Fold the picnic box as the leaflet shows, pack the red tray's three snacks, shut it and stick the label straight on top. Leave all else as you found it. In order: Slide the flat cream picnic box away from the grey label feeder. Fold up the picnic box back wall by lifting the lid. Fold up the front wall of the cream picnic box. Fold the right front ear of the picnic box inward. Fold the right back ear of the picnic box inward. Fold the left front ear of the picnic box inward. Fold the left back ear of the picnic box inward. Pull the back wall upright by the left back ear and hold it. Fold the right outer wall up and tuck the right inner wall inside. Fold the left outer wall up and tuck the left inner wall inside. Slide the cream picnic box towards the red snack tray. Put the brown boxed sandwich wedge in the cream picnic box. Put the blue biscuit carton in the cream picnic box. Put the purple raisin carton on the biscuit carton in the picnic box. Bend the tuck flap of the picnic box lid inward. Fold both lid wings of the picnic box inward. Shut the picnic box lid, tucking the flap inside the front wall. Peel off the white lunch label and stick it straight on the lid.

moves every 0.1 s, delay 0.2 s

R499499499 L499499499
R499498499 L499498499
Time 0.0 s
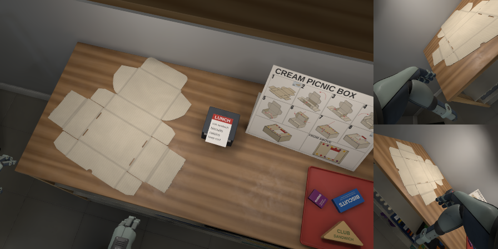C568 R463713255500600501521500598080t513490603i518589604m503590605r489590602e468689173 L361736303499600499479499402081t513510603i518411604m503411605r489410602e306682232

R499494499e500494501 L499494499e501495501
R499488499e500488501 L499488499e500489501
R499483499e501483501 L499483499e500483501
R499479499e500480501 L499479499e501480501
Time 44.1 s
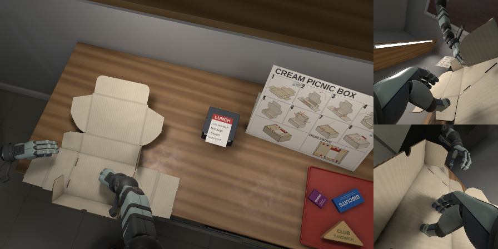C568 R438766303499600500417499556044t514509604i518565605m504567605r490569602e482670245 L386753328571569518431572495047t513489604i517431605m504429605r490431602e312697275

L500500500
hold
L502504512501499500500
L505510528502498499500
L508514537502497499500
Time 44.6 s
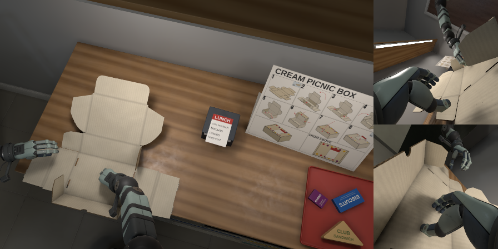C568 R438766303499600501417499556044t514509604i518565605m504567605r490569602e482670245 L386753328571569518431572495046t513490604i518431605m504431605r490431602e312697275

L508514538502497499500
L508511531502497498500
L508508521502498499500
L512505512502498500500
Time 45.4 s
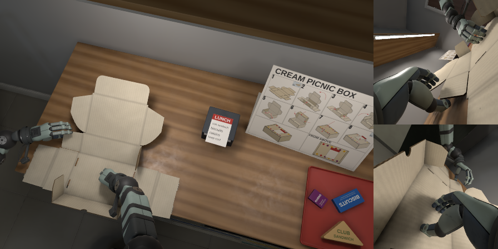C568 R438766303499600501417499556044t514509604i518565605m504567605r490569602e482670245 L394761349571565525433574495046t513490604i518431605m504431605r490431602e333721279

L511479478499505514500t500498500
L517480475499506516500
L526485476500507516500t501497501
L532491479500507516500
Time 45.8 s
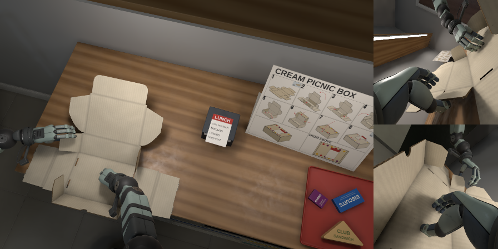C568 R438766303499600501417499556044t514509604i518564605m504567605r490569602e482670245 L399753342562575521423564499048t512491604i518431605m504431605r490431602e326698282

L536499483500506516500
L537507487501505516500
L535514494501505515500
L532520500501505514500t502498500
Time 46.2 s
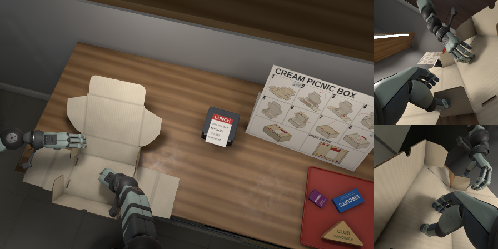C568 R438766303499600501417499556044t514509604i518565605m503567605r490569602e482670245 L411750332544588517410543507046t512490605i518431605m504431605r490431602e335678284

L525523505502503513500
L515518505502502511500
L496496501501502506500
L479478497500503502500
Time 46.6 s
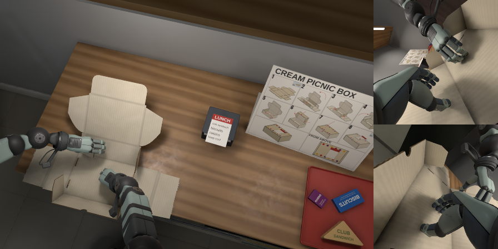C568 R438766303499600501417499556044t514509604i518565605m504567605r490569602e482670245 L425759332523596517403520515046t513489605i518431605m504431605r490431602e355678286

L466476501500503502500t500499499
L462484506500504503500t499498499i499502500m500502500r500502500
L474493507497503504500i499501500m499500500r500503500
L489499506494502505500t499495500i500503500m500501500r500505500
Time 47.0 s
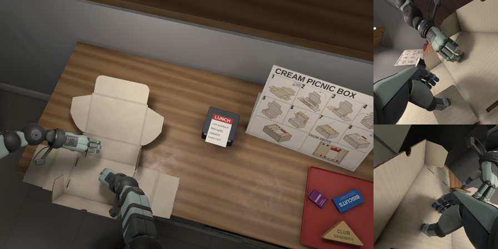C568 R438766303499600501417499556044t514509604i518565605m503567605r490569602e482670245 L416753332519597517403515518044t514488605i518431605m504431605r490431602e350671284

L497502504493502506500t499499500i500502500m500501500r500501500
L498502504493502506500t500496500i500505500m500505500r500504500
L497502504493501505500t500497500i500505500m500508500r500505500
L496502504494501505500t500495500i500506500m500506500
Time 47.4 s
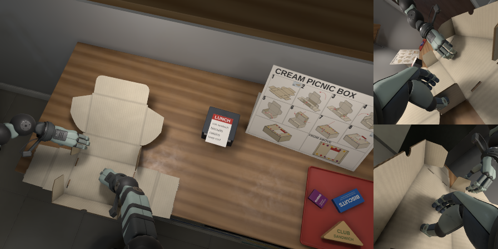C568 R438766303499600501417499556044t514509604i518565605m504567605r490569602e482670245 L409751334512599510403510522039t513485604i518434605m503432605r490435602e349672284

L496502504493501505500i500505500m500504500r500505500
L497501504493501505500t500496500i500506500m500505500r500505500
L497502504493502505500t500493500m500508500r500505500
L497502503494502505500t500497500i500505500m500504500r500505500
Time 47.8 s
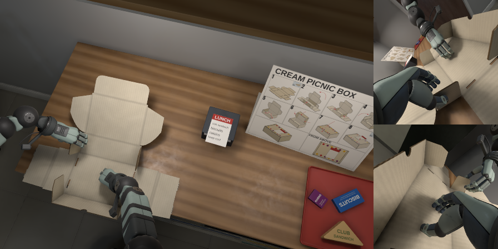C568 R438766303499600501417499556044t514509604i518565605m504567605r490569602e482670245 L407752336504600498403504523028t513481604i518441605m503440605r490441602e353679286

Lt500497500i500505500m500504500r500505500
L500500500499500501500t500497500i500505500m500504500
Lr500503500
Lt500496500i500505500m500505500r500505500
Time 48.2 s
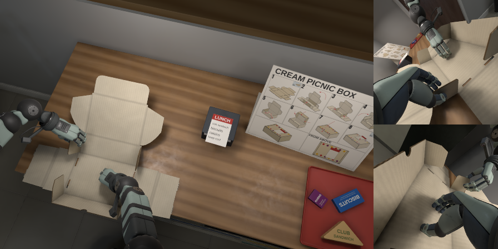C568 R438766303499600500417499556044t514509604i518565605m504567605r490569602e482670245 L405752337498600491403500525018t513476604i518446605m503445605r490446602e356683287

Lt500496500i500505500m500505500r500505500
Lt500496500i500505500m500505500r500505500
Lt500496500i500505500m500505500r500506500
Lt500496500i500505500m500505500r500505500
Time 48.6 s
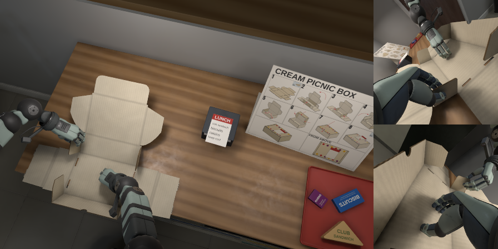C568 R438766303499600501417499556044t514509604i518565605m504567605r490569602e482670245 L405752337498600491403500525009t513473604i518451605m503451605r490451602e356684287

Lt500496500i500505500m500505500
Lt500499500i500502500m500500499r500501499
Lt500495498i500503498m500500499r500502499
Lt501490496i499504497m500501498
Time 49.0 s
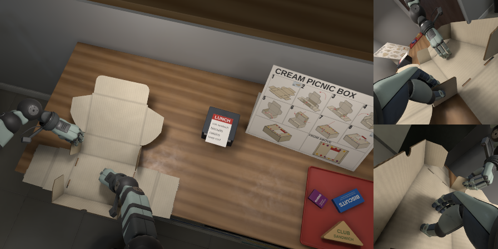C568 R438766303499600501417499556044t514509604i518565605m504567605r490569602e482670245 L405752337498600491403500525001t513470605i518456606m503456606r489456603e356684287

Lt501488495i499505497m500502499
L500499497502500500500t501489496
L499498491506500499500i500506498m500503499r501503499
L497497487508500498500
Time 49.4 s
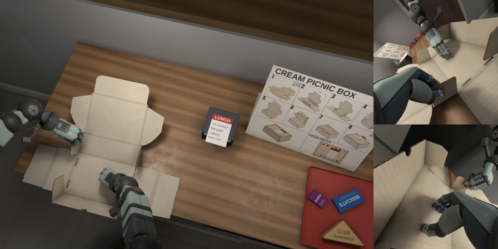C568 R438766303499600501417499556044t514509604i518565605m504567605r490569602e482670245 L405753337498600491403500525000t513468604i517457605m503456604r489456603e356684287

L496498485508500498500
L498500485507498498500
L500501486507495498500
L501502486508492499500
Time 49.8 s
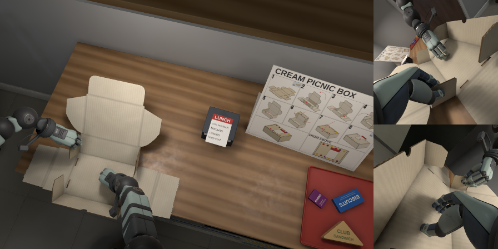C568 R438766303499600501417499556044t514509604i518565605m504567605r490569602e482670245 L404752332500600501403500525000t513468604i518457605m503457604r490457602e352672284

L502504485508490499500e495480491
L503505485507489499500
L503506486507488499500
L503508488508487500500
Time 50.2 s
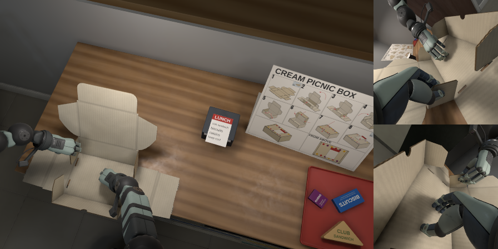C568 R438766303499600501417499556044t514509604i518565605m504567605r490569602e482670245 L405753327502599514401500514000t512469604i518457605m503457604r490457602e350661280

L503510488508487501500
L504511489507488501500
L504512490507488501500
L503514493505491501500t504489497
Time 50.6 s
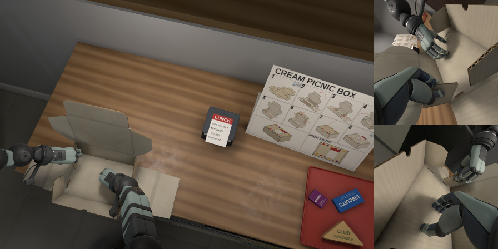C568 R438766303499600501417499556044t514509604i518565605m504567605r490569602e482670245 L406756322499597526400500495000t512469604i518458605m503457604r490456603e351656277

L501517497501496500500
L500519500498499500500
L500521501497500500500
L500520500
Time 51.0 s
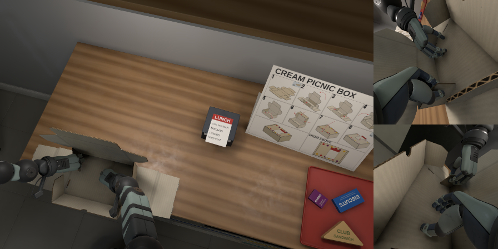C568 R438766303499600501417499556044t514510604i518565605m503568605r490569602e482670245 L407760319494594533401500483000t512468604i518458605m503457604r490457602e354656277

L500518500498500500500
L499515501
hold
Li500503499
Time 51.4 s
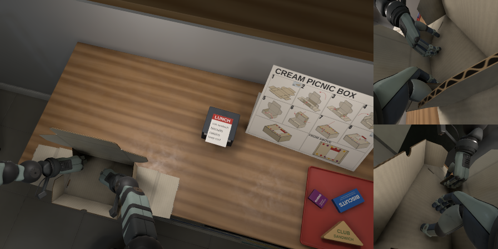C568 R438766303499600501417499556044t514509604i518565605m503567605r490569602e482670245 L407766319495595531401500483000t513468604i518458605m503457604r490457602e355661280

L499508500
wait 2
L499511500t503485494i499506498m501503499
R502507498 L499513500t505472485i498513493m501507496r500504498
R502488497501501502500t499501500i500503500m500501500 L498515500498500501500t506461474i498522487m501510494r501506497
R503466497503503505500t499500500m500501500 L498517500t506460473i498522486
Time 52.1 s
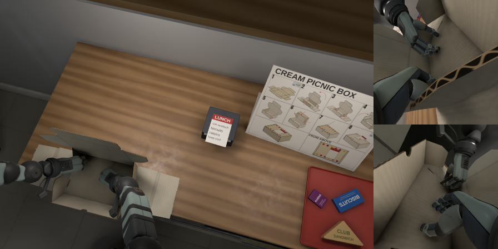C568 R438766303499600501417499556044t514510604i518565605m503568605r490569602e482670245 L407767319495595531401501483000t513469604i518459605m503457604r490458602e355661280

R502449498505503507500t500497500i500503500m500502500r500502500 Li497520488
R504448497505504507500t500498500i500502500m500501500r500501500 Li498520487
R514456493506507512500t500497500i500502500m500502500r500502500 L496517500
R525467488507510517500t500499500e548499462
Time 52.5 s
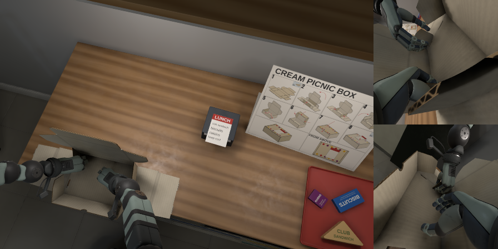C568 R439753301494600505419492558046t513510604i518569605m503569605r490570602e487662239 L408767319495595531401501483000t512469604i517460604m503459603r490459601e355662280

R534482483509512521500e556516458
R538496481509513523500
R539502480509513523500
R537504480508513523500
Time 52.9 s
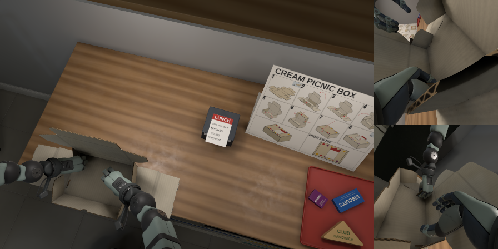C568 R448738296472594519433467566050t513508604i518570605m503571605r490571602e505660223 L408767319496595531401501483000t512469604i517460604m503459603r490459601e355662280

R531508480506514524500
R525511480504515524500
R519514480501514524500
R513516479499514524500
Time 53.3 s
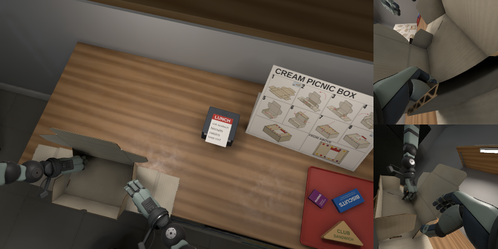C568 R463739287447576538464439571050t513508604i518570605m503571605r490571602e522677205 L408767319495595531401501483000t512469604i517460603m503459603r490459601e355662280

R508518480498514524500
R505520480497513524500
R502521481496513524500
R501522480495513525500
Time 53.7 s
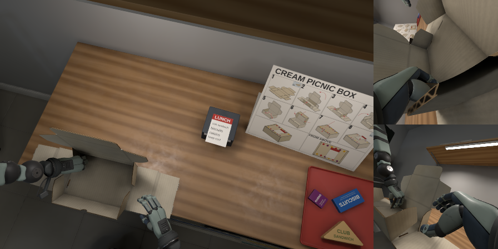C568 R469745278433553551505434575050t513508604i518570605m503571605r490571602e527693196 L408767319495595531401501483000t512469604i517460604m503459603r490459601e355662280

R500523480495513525500e494539497
R499523481495513525500t500499500i500501500e492542490
R499526483493513525500e490542486
R498529487492512524500e487540487
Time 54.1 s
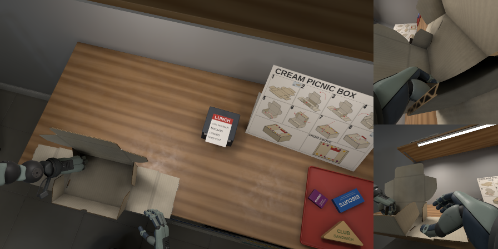C568 R470754268428527564546450573050t513508604i518570605m503571605r490571602e524714193 L408767319495595531401501483000t512469604i517460603m503459603r490459601e355662280

R495534493491512524500e484540488
R493536498490511522500e483537489
R494531503490508518500e485528492
R496522509493505513500e489517496
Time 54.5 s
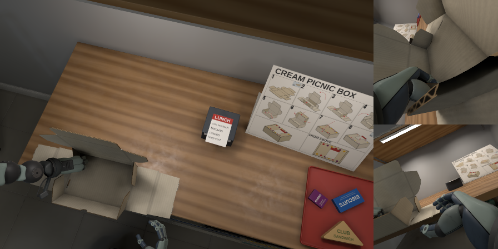C568 R470767264434509575573482566051t512507604i518571605m503571605r490571602e518731188 L408767319495595531401501483000t512469604i517460603m503459603r490459601e355662280

R499513518496503507500e493510499
R502505525e497505503
R502501519
R500500508
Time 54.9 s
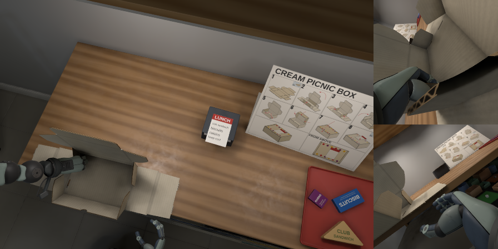C568 R469775267438505578579499562051t512507604i518571605m503571605r490571602e515736187 L408767319495595531401501483000t512469604i517460604m503459603r490459601e355662280

R499500503
hold
hold
hold
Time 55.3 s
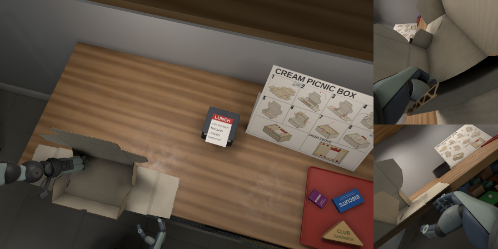C568 R470775272438505579579500562051t512507604i518571605m503571605r490571602e515736188 L408767319495595531401501483000t512469604i517460603m503459603r490459601e355662280

hold
hold
R500501502
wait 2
R499500502
hold
R499498502t500499500i500501500m500502500r500502500
R499485501501499498500
R499472501502498495500
R499471502506495488500t500498500i500502500m500502500r500502500
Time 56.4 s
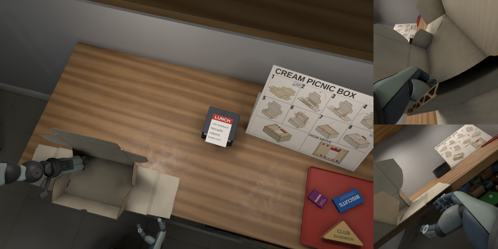C568 R470774273438505579579499562051t512507604i518571605m503571605r490572602e515736188 L408767319495595531401501483000t512469604i517460603m503459603r490459601e355662280

R499476503510492481500m500501500r500501500 L497515500
R498479504512490478500t500497500i501505500m500503500r500503500 L498506499
R497481504512490478500t500499500i501503500m500501500r500501500 L500498499
R495482504511490478500t500497500i502506500m500503500r500503500 L501498499
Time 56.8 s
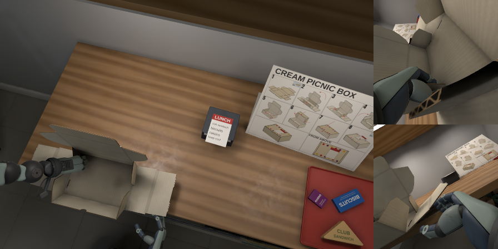C568 R469763272434510575572481566054t512506604i517572605m503573605r490574602e519729187 L408767319495595531401501483000t512468604i517459604m503459603r490459601e355662280

R493483503511490478500t500498500i502503500m500501500r500501500 L501499498
R491484503512490478500t500496500i502506500m500503500r500503500
R490485506512490477500t500498500i501503500m500501500r500501500
R489486508511491478500t500497500i501505499m500503500r500503500 Li498523486r500501499
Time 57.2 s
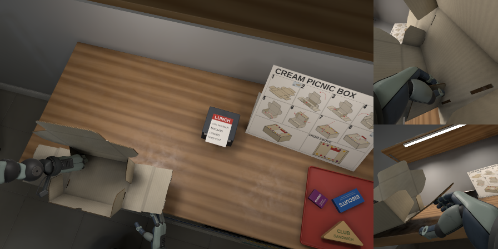C568 R468756274429521567550448569060t512503604i518577605m503576605r490576602e522722187 L408765319494595530402499483000t513468604i517458604m503459603r491461601e355660279

R487488508511491478500e502491505
R484490509512490478500t500497500i501505499m500504500r500504500
R484492509511490479500i501504500 L500505498
R489495506507494487500t500498500 L499509499
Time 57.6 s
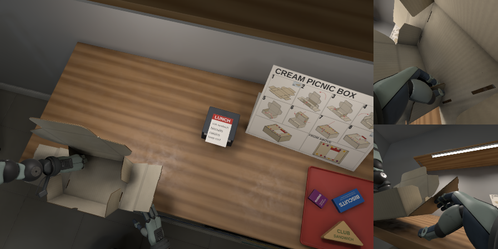C568 R463750277430534562519424563066t512500604i518581605m503578605r490579602e524717189 L408764319494595530402500483000t514468604i517458604m503460603r490461600e355659279

R496498501502498496500 L498514498
Ri501501500 L497514499
Ri501500500
R499501501i501499500
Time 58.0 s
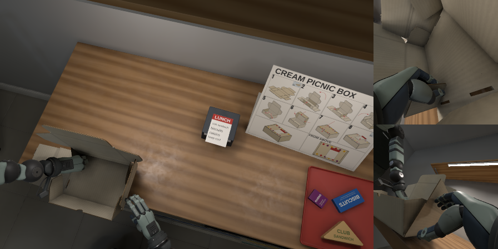C568 R459748279432541560497416555072t512498604i518584605m503581605r490582602e525714192 L408767319495595530401500483000t513468604i517459604m503459603r490459601e356661280

Ri500498500
hold
Ri500498500
Ri500498501
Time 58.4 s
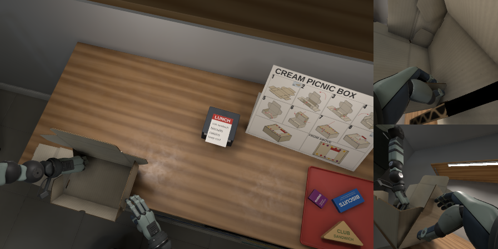C568 R459748279432541560498416555071t512498604i518582605m503581605r490582602e524715192 L408767319495595530401500483000t513468604i517459604m503459603r490459601e356661280

hold
R498500500
R497499500
Ri500498500
R498500500
Lt505461473r500502499
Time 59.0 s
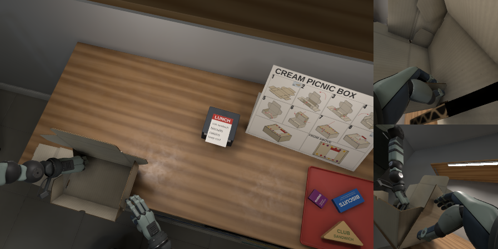C568 R459748279432541560498416555071t512498604i518581606m503581605r490582602e524715192 L408767319495595530401500483000t513468604i517459604m503459603r490459601e356661280

hold
R495500498496503500500 L496511500
R488500494489509502500 L495515500
R483500491485513504500 L494517500
R482501491483514504500
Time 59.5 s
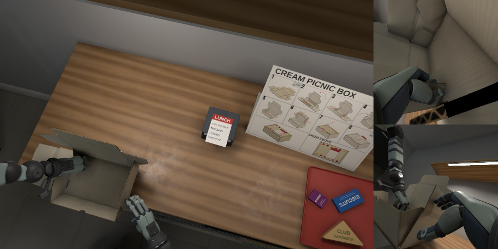C568 R459748279433543560499418557070t512498604i517580606m503581605r490582602e525714192 L408767319495595531401500483000t513468604i517459604m503459603r490459601e356661280

R484501493486515503500i501500500 L494518500
R486501496491515502500
R488501500496517501500
R489501503501519500500i501497500e475547517
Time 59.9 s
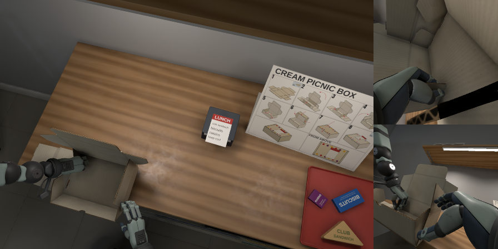C568 R453748274443552563518433572071t512498604i517582605m503581605r490582602e524716190 L408767319496595531401501483000t513468604i517459604m503459603r490459601e355662280

R490502505504520499500e464558512
R491502507505520498500i501497500e457560505
R494499512506517495500e457550500
R497495518508514490500i501498501e463537499
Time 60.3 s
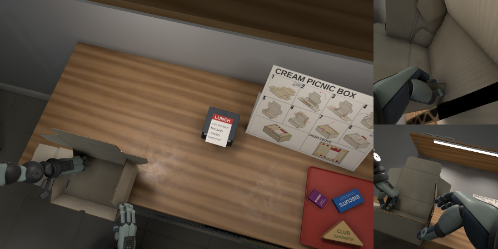C568 R449748275461551577538433564071t512498604i517582605m503581605r490582602e514734197 L408767319496595531401501483000t513468604i517459604m503459603r490459601e355662280

R498493520510507488500e479520498
R498494516511498488500
R498495512509488490500
R498497509505481494500t501502500i501500500
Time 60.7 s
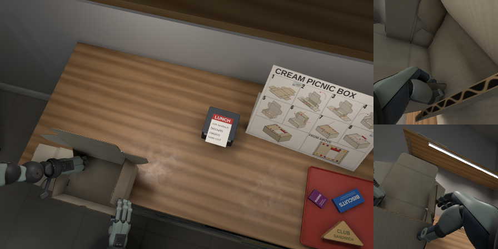C568 R448747280482545587541423548071t512497604i517579605m503581605r490582602e500750196 L408767319496595531401501483000t513468604i517459604m503459603r490459601e356662280

R497499508500478496500i501501500
R496499508497477497500t501503501
R495500509493479497500t501504501i502501500
R494501510488481496500i502501500
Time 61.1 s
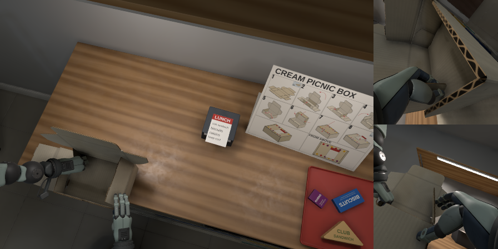C568 R447745283463542583519416551072t513496604i517580605m503581605r490582602e515734195 L408767319496595531401501483000t513468604i517459604m503459603r490459601e355662280

R494502510485483494500t500505501
R494502510483485493500
R494503510481489492500t500505501
R495504510481492490500
